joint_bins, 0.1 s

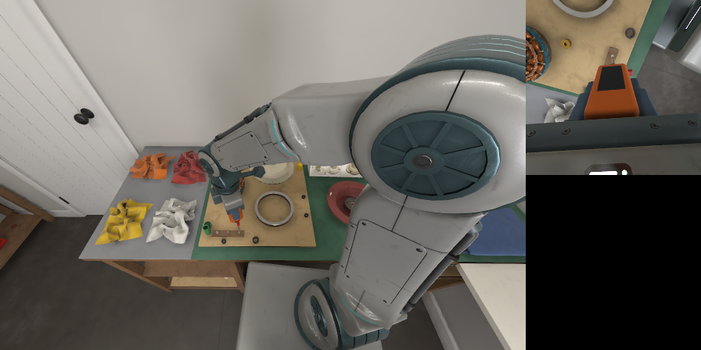R joints -19 7 35 127 -6 48 118, 283 277 201, 0 -1 -100, -87 -49 1, 42. Torso joints 530. Base. Camera 0 158 717, 64 7 -77, 10 -99 0

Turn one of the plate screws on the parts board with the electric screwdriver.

128 127 128 127 129 129 127 74 128 128 128 128
